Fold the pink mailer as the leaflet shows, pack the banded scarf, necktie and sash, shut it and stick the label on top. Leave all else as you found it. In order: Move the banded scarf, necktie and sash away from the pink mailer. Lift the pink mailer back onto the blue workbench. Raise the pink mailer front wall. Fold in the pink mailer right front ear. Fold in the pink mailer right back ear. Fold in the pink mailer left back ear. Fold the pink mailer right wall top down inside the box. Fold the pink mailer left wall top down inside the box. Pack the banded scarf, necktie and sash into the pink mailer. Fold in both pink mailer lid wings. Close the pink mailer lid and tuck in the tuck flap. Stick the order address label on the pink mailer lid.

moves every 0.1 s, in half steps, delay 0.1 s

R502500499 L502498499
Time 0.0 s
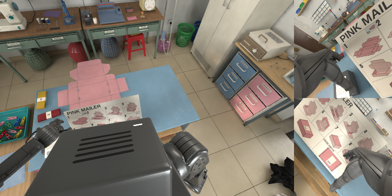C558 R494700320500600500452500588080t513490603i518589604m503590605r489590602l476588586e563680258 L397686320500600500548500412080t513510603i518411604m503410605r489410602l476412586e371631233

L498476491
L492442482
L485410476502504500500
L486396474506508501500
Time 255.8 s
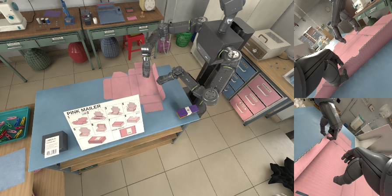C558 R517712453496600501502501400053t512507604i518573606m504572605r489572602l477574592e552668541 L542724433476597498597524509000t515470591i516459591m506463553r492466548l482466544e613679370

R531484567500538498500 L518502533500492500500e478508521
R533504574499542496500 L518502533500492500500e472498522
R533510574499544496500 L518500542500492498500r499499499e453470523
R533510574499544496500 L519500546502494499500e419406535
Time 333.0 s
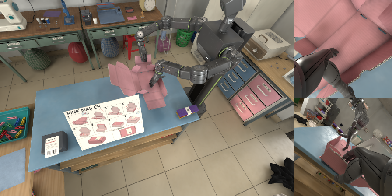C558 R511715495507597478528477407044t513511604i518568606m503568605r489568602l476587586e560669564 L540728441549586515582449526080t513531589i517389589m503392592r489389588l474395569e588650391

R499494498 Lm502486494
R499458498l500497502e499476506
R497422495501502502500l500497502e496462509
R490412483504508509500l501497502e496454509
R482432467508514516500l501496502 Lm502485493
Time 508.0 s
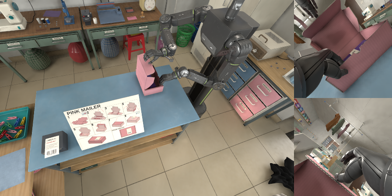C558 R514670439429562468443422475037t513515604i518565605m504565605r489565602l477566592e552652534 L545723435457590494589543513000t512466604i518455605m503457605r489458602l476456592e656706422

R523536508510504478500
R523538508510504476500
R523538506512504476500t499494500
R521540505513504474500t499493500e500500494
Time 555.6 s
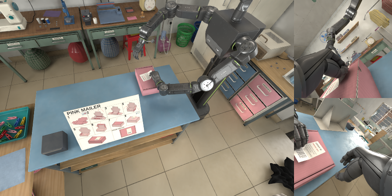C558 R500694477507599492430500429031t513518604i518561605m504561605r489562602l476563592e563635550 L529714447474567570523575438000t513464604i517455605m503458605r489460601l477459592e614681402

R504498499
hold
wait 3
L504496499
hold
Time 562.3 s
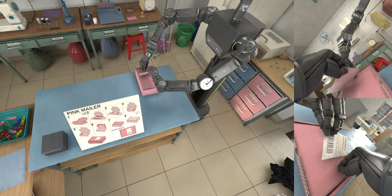C558 R512716464507599492429500429000t513534604i517542605m504540604r489542602l477544592e562644543 L524701446474567570523574437000t513465604i519456605m503458606r490459601l477459592e611677400

L512514503
L515522506500504500500
L517528504500504500500
L517530504500506502500
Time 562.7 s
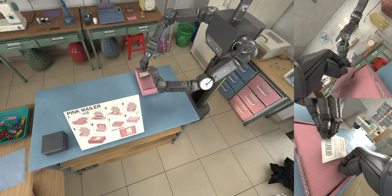C558 R512716464507599492429500429000t513534604i517542605m504540604r489542602l477544592e562644543 L526704447475567570522574437000t513465604i518455605m503458606r491460601l477459592e612678401

L518532502498506500500
L516526504
L510516502
hold
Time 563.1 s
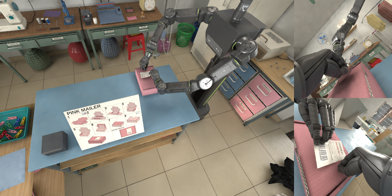C558 R512716464507599492429500429000t513534604i517542605m504540604r489542602l477544592e562644543 L528709447477567571520574436000t513465604i518455605m503458606r491460601l477459592e612679402

hold
hold
L504506499
L507514498500498500500
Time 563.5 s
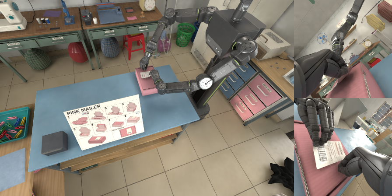C558 R512716464507599492429500429000t513534604i517542605m504540604r489542602l477544592e562644543 L529710447477567570520574436000t513465604i518455605m503458606r491460601l477459592e612679402

L507518496
L507518496
L505512497500498502500
L504506499
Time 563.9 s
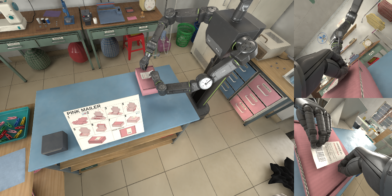C558 R512716464507599492429500429000t513534604i517542605m504540604r489542602l477544592e562644543 L529713446477567570521574436000t513465604i518455605m503458606r491460601l477459592e612679403

Rt500504499
L502498499500500500500
hold
Rt501505499 Lt500488495i499509496
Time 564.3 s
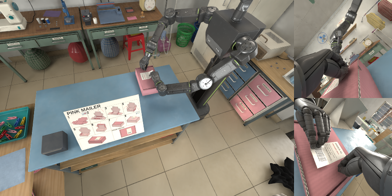C558 R512716464507599492429500429000t512534604i517542605m504540604r489542602l477544592e562644543 L529714446476567570521574436000t512465604i518455605m503458606r491460601l477459592e612680403

hold
R502496499
R502486492
R500476482500500498500
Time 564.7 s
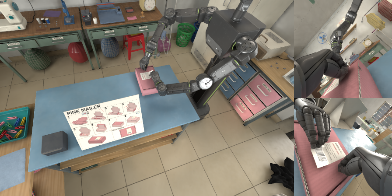C558 R512716464507599493429500429000t513534605i518542605m504540604r489542602l477544592e562644543 L529714446476567570521574436000t513465604i517455605m503458606r491460601l477459592e612680403

R498476467
R495484455
R490492448
R489498446
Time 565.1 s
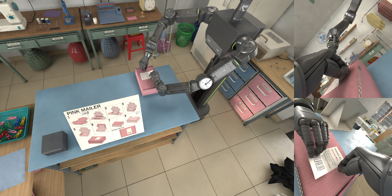C558 R511713458508599493429501429000t513534605i518542605m504541605r489542603l477544592e561643539 L529714446476567570521574436000t513465604i517455605m503458606r491460601l477459592e612680403

R488508450
R492518457
R495518472
hold
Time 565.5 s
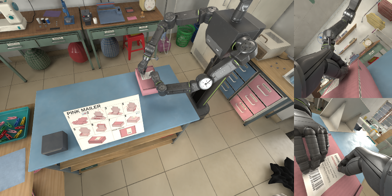C558 R509714450509599493429501429000t513535605i518542605m504541605r489542603l477544592e560646530 L529714446476567570521574436000t513465604i517455605m503458606r491460601l477459592e612680403

L504498501
hold
hold
hold
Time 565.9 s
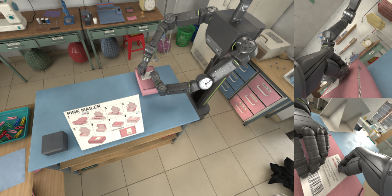C558 R508715449508599493429501429000t513534605i518542605m504541605r489542603l477544592e560647528 L529714446476567570521574436000t513465604i517455605m503458606r491460601l477459592e612680403

hold
R503500503
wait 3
Rt500504498i500497499
R504502501 Lt501488496m501504498r500501499
R504504501
hold
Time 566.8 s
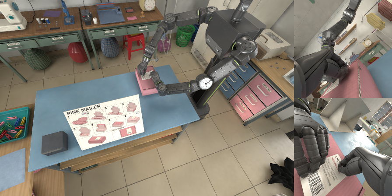C558 R508715449508599493429500429000t512535604i518543606m504541605r489542603l477544592e560647528 L529714446476567570521574436000t513465604i517455605m503458606r491460601l477459592e612680403

hold
R503504503 L504498501
hold
hold
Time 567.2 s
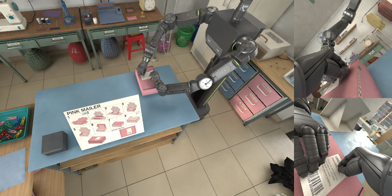C558 R508715449508599493429500429000t512534604i518542606m504540604r489542602l477544592e560647528 L529714446476567570521574436000t513465604i517455605m504458606r490460600l477459592e612680403

L504496501t500491496i500507497m500503498r500501499
L506494500t500497499i500502499m500501499r500501500
R504504501 L506492500t500501500i500499500m500499500r500499500l500499500
L507492496502500499500t500501500i500499500m500498500r500498500l500498500e501494488
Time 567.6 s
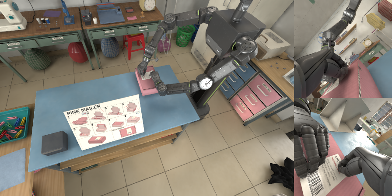C558 R508716449508599493429500429000t512534604i518542605m504540604r489542602l477544592e560647528 L530714446476567570521574436000t512466604i518455605m504457606r490460600l477459592e613680403

L513492483t501501500i500498500m500498500r500497500l500497500
L518492468t501501500i500497500m500497500r500497500l500497500
L524492454t502504499i500494500m500493500r500493501l500493500
L525490451t502511499i500487500m500488500r500489501l499484500e520498460
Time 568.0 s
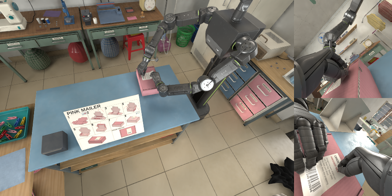C558 R509716449508599493429500429000t512534604i518542605m504539604r489541602l477544592e560647528 L531713443477567571521574437003t511469605i518452605m504455605r490457600l477456592e614680400

R501504502 L525490449t502514499m500487500l500485500e521494458
L526490447500498500500t502513499i500493501r499490501
L533484440500496500500t502509499i500499501m500496500r499493501l500495500
L539476434500492500500t502504500l500498500
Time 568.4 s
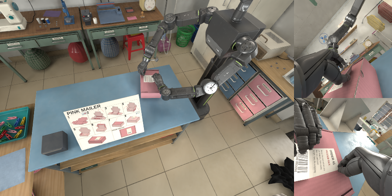C558 R508715449508599493429500429000t512534604i518542605m504539604r489542602l477544592e560647528 L535711434476567571522575437030t513483604i518440605m504441605r490444602l477441592e618680393

L545470429500490500500t500497501i500501500
L547468429500488500500t499495501
L547466429500488500500
L543468435500488500500e558492449
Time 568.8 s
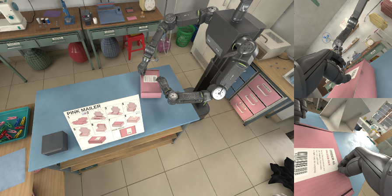C558 R508715449508599493429500429000t512534604i518542605m504539604r489542602l477544592e560647528 L542706422472567569526574438028t513482604i518441606m504441605r489441602l477439592e629682383

R503506503 L530478454
hold
L505496495
R501506502
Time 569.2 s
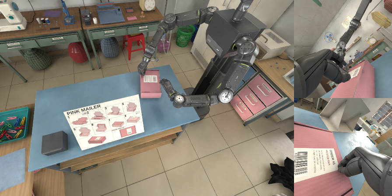C558 R509715449508599493429500429000t512534604i518542605m504539604r489542602l477544592e560647528 L547703414469567567528574439027t513481604i518441606m504441605r489441602l477439592e637681376

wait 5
Rr500501500 L500500502
hold
Rt501505499 L499500504
hold
L500500502
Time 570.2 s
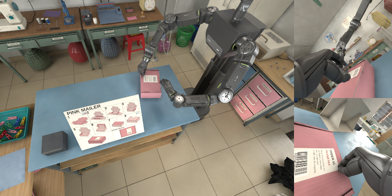C558 R508716449508599493429500429000t512534604i518542605m504539604r490542602l477544592e560647528 L546703414469567567528574439027t513481604i518441606m504441605r489441602l477439592e637681376

hold
hold
R503494503t501510497i499495498m499500500 L484502500497492497500t500496500i500506500m500505500r500505500l500505500
R504486501500504500500t502517493i499491496m500498499 L466504498493482496500
R512482495500514500500t503521490i499488495m500496498 L453506499489476493500t500496500i500506500m500506500r500505500l500505500
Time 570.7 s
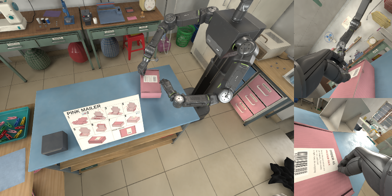C558 R509715449508599493429501429000t512535604i518542605m503540604r489542602l477544592e560647528 L545704414468568566530573439023t513479604i518444606m504443606r489444602l477442592e636681376

R519484488500528500500t503520490 L451504498487474493500t500496500i500506500m500506500r500505500l500505500
R527488484500536500500t503518491m501496498 L453504497487474493500t500496500i500506500m500506500r500505500l500505500
R525494482500540502500t501506497i496496498m501498499 L453506497487474493500t500496500i500506500m500506500r500505500l500505500
R518504484500532502500t502506497i496496498 L451506496487474493500t500496500i500507499m500506499r500505500l500505500
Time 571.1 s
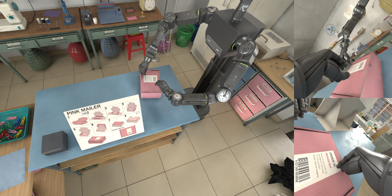C558 R511713447507599492419501442000t513545600i521538604m503539604r489542602l477544592e560645528 L536705413462574556542568440010t513474604i518451606m504451606r489450602l477448592e633680377

R513514491500520502500t502507497i496494498 L449510498487474493500t499496500i500506499m500506499r500505500l500505500
R507514496t502504498i497494497 L454518501489474493500t499496500m500505500r500505500l500506500
Rt500497501i499498499m500500501 L460528502491474494500t500495500i500502500r500504500
Rt500493502i501500500m500501501 L467536506491474494500t500495500e485500511
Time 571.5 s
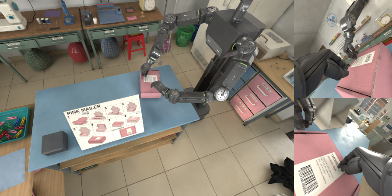C558 R513715445505599491413500451000t512544601i518540605m503540604r489542602l477544592e560646526 L528707413459578547553562442000t512470604i518457605m504457605r489455602l477453592e630679378

Rt500494501e499494496 L473536508493476494500t500495500
Rt499494501i501501500 L482526506495482497500t500497499i500502499m500501499
Lt501490497i499506498m500503499
Rt498495501i501502501 L500504502498496500500t501490496
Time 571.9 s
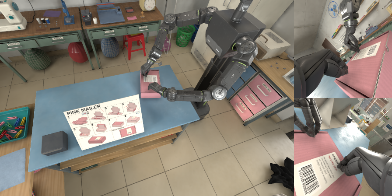C558 R513715445505599491413500451000t512542600i519539605m503539604r489542602l477544592e560646526 L523713413456581538562558448000t512466605i518457605m504458605r489458602l477456592e628679380

Rt498495501m499502501 Lt501496499i500503499m500501500
Ri502502501
Rt497494501 L502498500
Rt497494501i501502501
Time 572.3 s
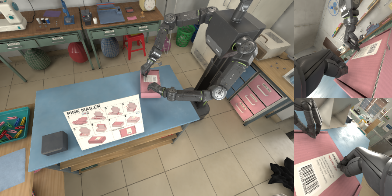C558 R513715445505599491413500451000t512542599i520540605m503539604r489542602l477544592e560646526 L522714413455582536563558449000t512466605i518458605m504459605r489458602l477456592e628679380

Rt497494501i501503501 L502504500
L502510500
Rm500503501 L504514501
L501514502
Rt496494501 L503516503t501493497i499505498m500502498
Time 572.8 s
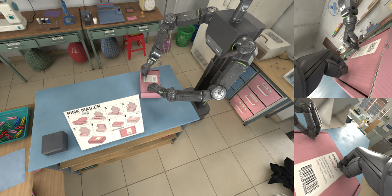C558 R513715445505599491413500451000t512541599i521540605m503538604r489542602l477544592e560646526 L522715413455582537563558449000t512465604i518457606m504459606r489458602l477456592e628680381

Ri501502501 L501518502t502486494i499510496m500504497
L501518504t503481490i498514494m500506496
Ri501502501 L499516504t503484491i498513494
Lt502489495i497510496m501506498r500504500l500504500
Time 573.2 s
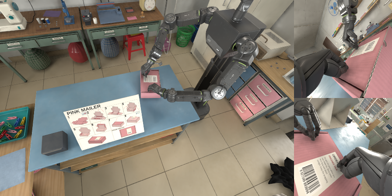C558 R513715445505599491413500451000t512541598i521541605m503538603r489542602l477544592e560646526 L523717413455581537563558449000t512460602i520458606m503459604r489458602l477456592e628680382

Lt502496499i497506498m501504500
Lt502500501i498504499m501503501
hold
hold
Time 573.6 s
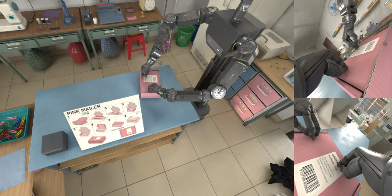C558 R513715445505599491413500451000t512540598i522542606m503538603r489542602l477544592e560646525 L522716413454581536563558449000t512460602i518457606m503459604r489461602l477460592e628681382

R498500500
R491500496 L501518504
R484500492 L501520504
R485504494m500502501
R491506496 L501522504
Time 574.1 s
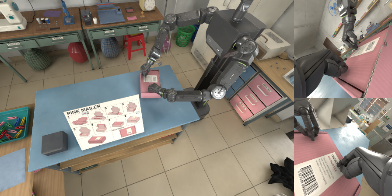C558 R512715444505599491413500451000t512540598i522542606m503538603r489542602l477544592e560646523 L522716413454581536563559449000t512460603i518456606m504460604r489461602l477460592e628681382

R496508499t495496502
R502508500498502500500
R514510501
R530510503
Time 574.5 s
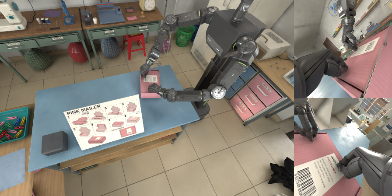C558 R511716444505599491413500451000t512540598i522542605m503538603r489542602l477544592e560647523 L522716413454581536563559449000t512460603i518456606m504459604r489461602l477460592e628681382

R541510502
R547508503i500499500
R547508501
R547508501
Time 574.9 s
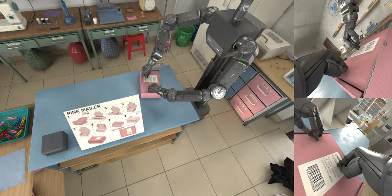C558 R518716444504599490412499452000t512540599i522542606m503538603r489542602l477544592e560647527 L522716413454581536563559449000t512460603i518456606m504459604r489461602l477460592e627681382

R547508501
R547508501
R547508503
R547508501i499499500
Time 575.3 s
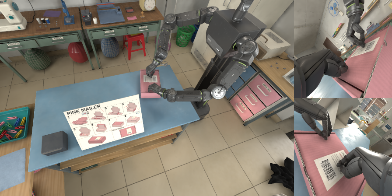C558 R525716444504599490412499452000t512540599i522542606m503538603r489542602l477544592e561648529 L522716413454581536563559449000t512460603i518456606m504459604r489461602l477460592e627681382

R546506497
R541508492
R528506478
R514506468
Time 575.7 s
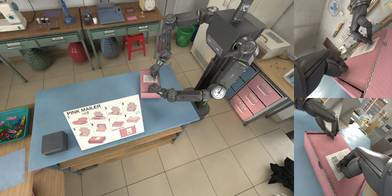C558 R532716444505599490412499452000t512540599i521542605m503538603r490542602l477544592e561650530 L522716413454581536563559449000t512460603i518456606m504459604r489461602l477460592e627681382

R494506467
R475506475
R463506484t495496501
R456506493
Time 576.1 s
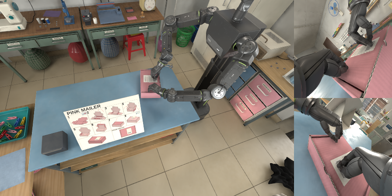C558 R533716439505599491412500452000t512540599i521540605m503538603r490541601l477544592e561650526 L522717413454581536563559449000t512460603i518456606m504459604r489461602l477460592e627681382

R453506499m500503502
R451506500
R451506500i501502501
R451506500
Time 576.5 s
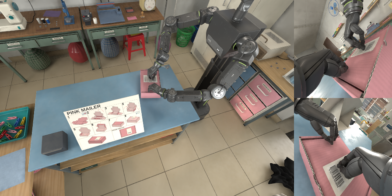C558 R526716438505599490412500452000t512539599i521540605m504537603r490541601l477544592e561650523 L522717413454581536563559449000t512459602i518456606m504459605r489461602l477460592e627681383

R451506500
R451506500
R451506500
R454508495t494496501
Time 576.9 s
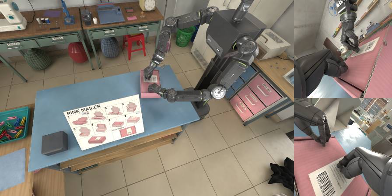C558 R518716437506599490412500452000t512539599i521540605m504537603r490541601l477544592e561650520 L522717413454581536563559449000t512459602i518456606m504459605r489461602l477460592e627681382

R468508482502500500500
R483508471
R506508468t495496500i501503501m499504502
R523508475
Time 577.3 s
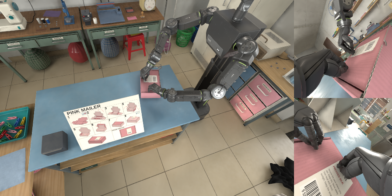C558 R512716435506599491412500452000t512539599i521539605m504537603r490541601l477544592e562650515 L522717413454581536563559449000t512459603i518456606m504459605r489461602l477460592e627681382

R538508487 L501522504
R545508495
R547508501
R547508501
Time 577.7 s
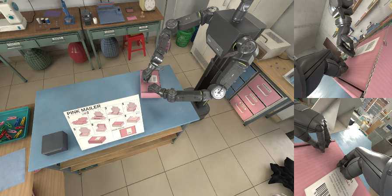C558 R517716432505599491412500452000t512539598i522542606m503538603r490542602l477544592e562651514 L522717413454581536563559449000t512459603i518456606m504459605r489461602l477460592e627681382

R547508501t494496502i500499500m500503502
R547508501i499499500
R547508501i498498499
R547508501
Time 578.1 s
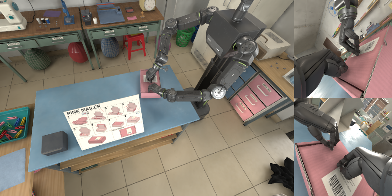C558 R524716432505599491412500452000t512539598i522543606m503538603r490542602l477544592e562651517 L522717413454581536563559449000t512459603i518456606m504459605r489461602l477460592e627681382

R547508501
R545508503
R532508502
Ri499498500
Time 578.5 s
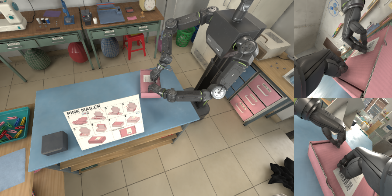C558 R532716432505599491412500452000t512539599i520542605m503538603r489542602l477544592e562653520 L522717413454581536563559449000t512459603i518456606m504459605r489461602l477460592e627681382

Rm500502501
hold
hold
R502470500m500503501 L501486504m500503500
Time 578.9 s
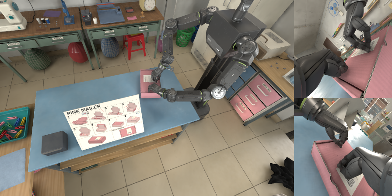C558 R534716432505599491412500452000t512539599i520542606m504538603r489542602l477544592e562653520 L522717413454581536563559449000t512459603i518456606m504459605r489461602l477460592e627681382

R501436502t494489502i501506501m499511503r499510502l498508502 L501452504t501509502i500496500m499493502r499490502l496492502
R499404512498500501500t494473504i502522503m498527504r499526503l497522502e485448527 L506418501499498496500t500528504i502478502m499478503r498472503l495475502
R501400527t494460503i501534502m498540502r499535500l500534498 L517398496499492496500t501538502i500466501m500463501r500461500l500468500
R501412552499498506500t500469501m501530499r501527498 L540406487497482489500t500533500i499471499m501472499r500473499l502472497
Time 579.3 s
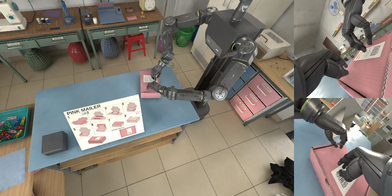C558 R534706433505599491412500452021t507522602i522555608m502556607r488559605l474559594e561649522 L522709413456582535564557449019t512476606i519444608m502445608r488443605l472444595e628678378

R498430574500498508500t502481499i499518498m502517498 L555422479496472484500i498482497r502487498l502484496e541408409
R492444589500498510500t501493500i497508498m501506499r501506499l502506497 L567436471496466483500m500492498r501493498l502491497e550408416
R490454597498498510500i497505498 L571444470497466481500m500495499l502494497
R492456599497498512500t501500501i498504498 L571446470497464481500
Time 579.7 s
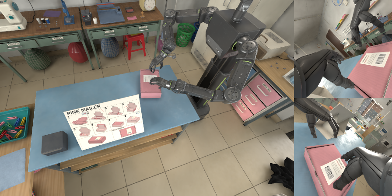C558 R533693447499599490413494451069t508497603i519577608m503580605r489581602l477581589e560640538 L533694407458588524578548460069t512502605i518419605m503420605r489420602l476421590e638661360

R493458601499498512500t502500501i499504498l500499501 L569446470497462479500
R493458601499498512500t503500501i500504498l500499501e527470598 L568446468495460480500
R492458599500498510500i500504498 L568448466495460480500
R492458599500498510500t502500500i500503498l500501500 L568448466495460480500
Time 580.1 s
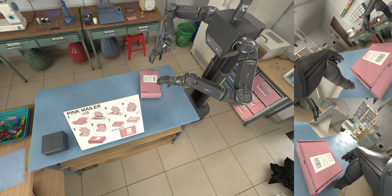C558 R531686462492599488414488450069t510497604i518577607m503580605r489581602l477581590e563637552 L543686402463592514589539476070t512502605i518419605m503419605r489419602l478421590e646659356

R492456599500498510500i500503498 L568448466495462478500
R492458599499496512500i500503498 L568448466495462478500
R492458599499498512500t501500501i500504498 L564452467493464478500
R492458599499498512500i500504498 L547466477496474484500
